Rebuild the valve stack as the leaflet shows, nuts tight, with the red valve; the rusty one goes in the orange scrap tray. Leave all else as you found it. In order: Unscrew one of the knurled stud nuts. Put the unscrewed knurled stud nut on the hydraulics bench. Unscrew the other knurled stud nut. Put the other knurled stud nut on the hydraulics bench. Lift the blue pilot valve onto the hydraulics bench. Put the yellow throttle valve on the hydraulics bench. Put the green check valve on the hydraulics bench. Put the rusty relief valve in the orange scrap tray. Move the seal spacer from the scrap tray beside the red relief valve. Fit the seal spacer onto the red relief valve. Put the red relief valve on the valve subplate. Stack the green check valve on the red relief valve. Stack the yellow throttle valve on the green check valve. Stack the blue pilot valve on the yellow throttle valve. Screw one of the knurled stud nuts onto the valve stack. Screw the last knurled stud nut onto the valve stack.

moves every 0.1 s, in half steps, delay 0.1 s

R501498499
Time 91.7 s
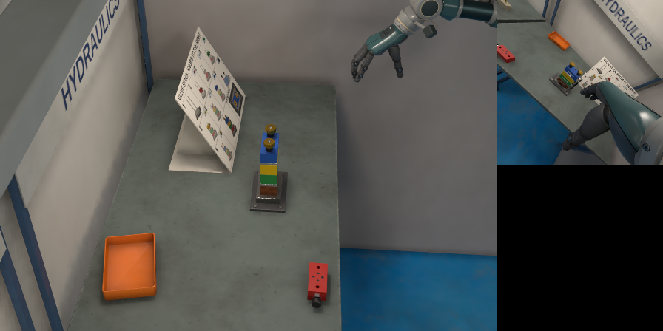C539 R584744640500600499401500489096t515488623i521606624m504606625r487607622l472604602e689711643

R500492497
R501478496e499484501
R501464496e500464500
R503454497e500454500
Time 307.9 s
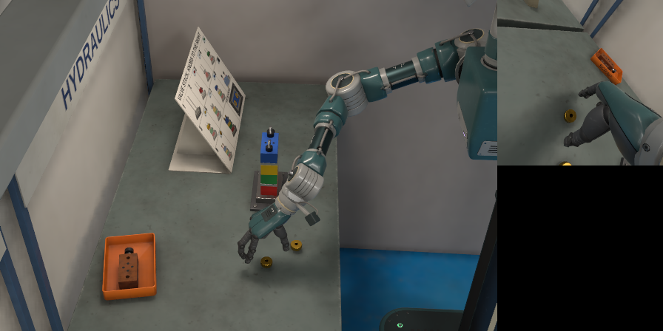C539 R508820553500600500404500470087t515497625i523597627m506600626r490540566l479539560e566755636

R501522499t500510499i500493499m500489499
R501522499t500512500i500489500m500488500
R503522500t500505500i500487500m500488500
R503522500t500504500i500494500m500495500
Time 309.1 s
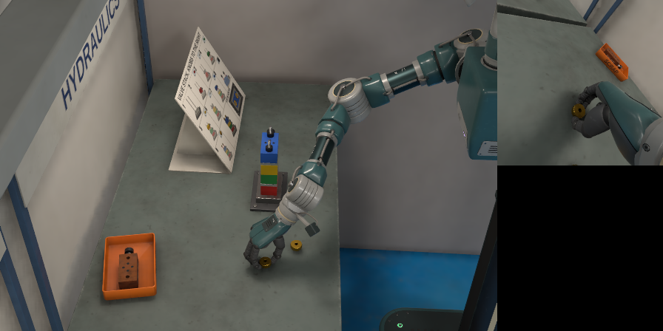C539 R508828553500600500404500470023t516531622i523570624m506568623r490540564l479539557e568760634

Rt499484502i501508501
Rt500492500i500506500m500503500r500500501l500500501
Rt500498500
Rt500502500i500502500m500499500
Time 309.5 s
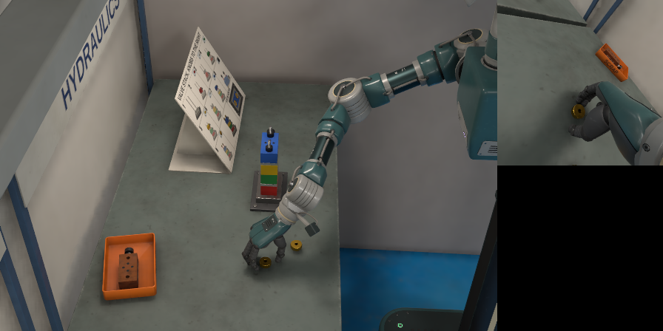C539 R508828553500600500404500470049t515514624i524578625m506577625r490540566l479539559e568760634

Rt500503500
Ri500499500
R501500499
R500500497t500502500i500498500
Ri500498500
Rt500502500i500498500
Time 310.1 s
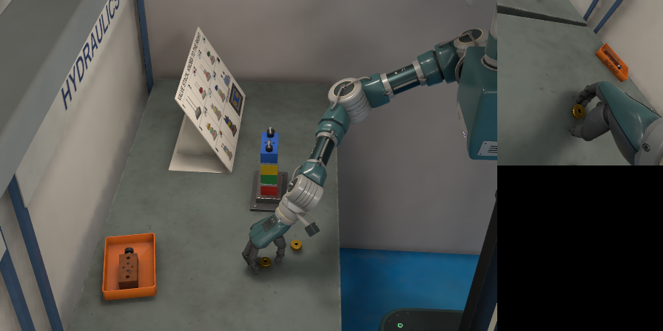C539 R508828552500600500404500470046t515517624i524579625m506576625r490540566l479539560e568759634

hold
Ri500498500
hold
hold
R503498500
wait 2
Rt500499500
Ri500501500
R501496499
R501484499
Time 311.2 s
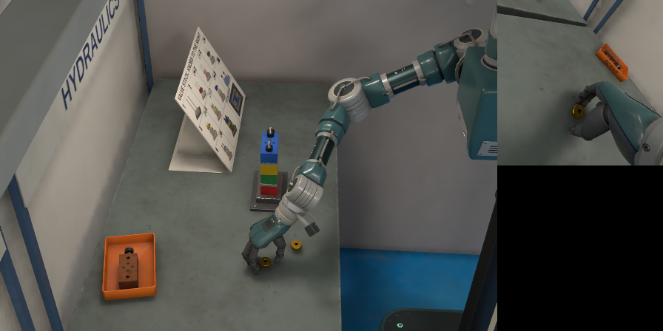C539 R508828552500600500404500470044t515518624i524576625m506576625r490540566l479539560e568759634

R501468501
R502446510500498500500
R503430521
R504420546501494499500e488456562
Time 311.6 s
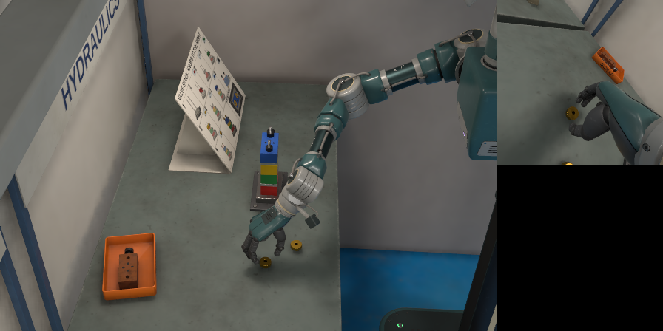C539 R508818554500600500405500470044t515517624i524577625m506576625r490540566l479539560e566755639

R506418569501492499500e492452581
R507418586500490500500e500452594
R508420587500490500500e509456593
R507420586500492500500e513450588
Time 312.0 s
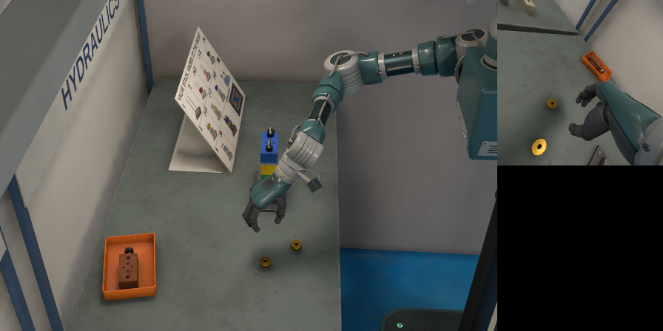C539 R509804568500600500406499465044t515517624i524577625m506576625r490540566l479539560e565748652

R507420583501492499500e518452582
R507418583501490499500e523454579
R508420582501490499500e527456575
R507420583500492500500e533456574
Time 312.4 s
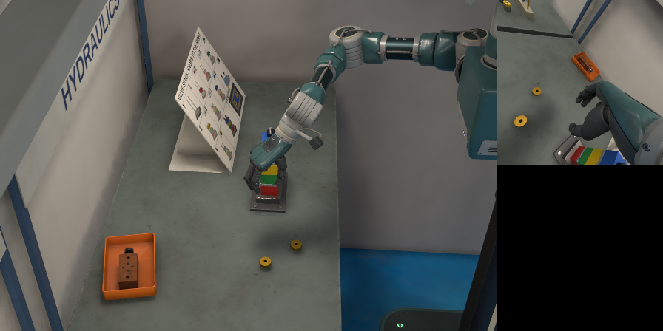C539 R510785588500600500409500458044t515517624i524577625m506576625r490540566l479539560e571736673

R507420583500492500500
R508420585500490500500
R510424586501490499500
R509438593501490499500
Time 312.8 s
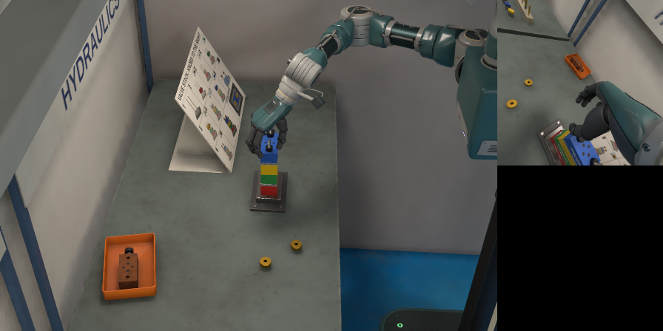C539 R511771603499600500412499453044t515517624i524577625m506576625r490540566l479539560e577730684

R508456600501492499500
R508478603499492499500
R509498596499492499500e555500549
R507520568501494499500e540504536
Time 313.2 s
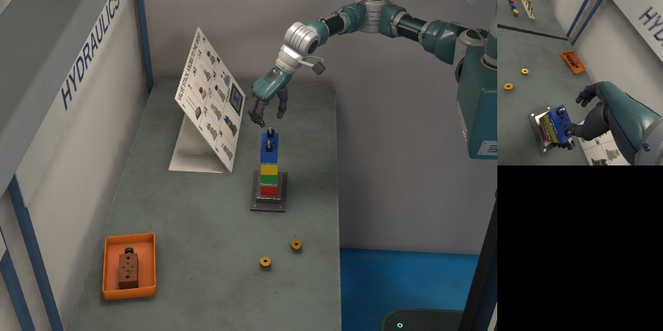C539 R513764624500600500415500448044t515517624i524577625m506576625r490540566l479539560e588727697

R504530535
R502534510
R500520500
R503518497
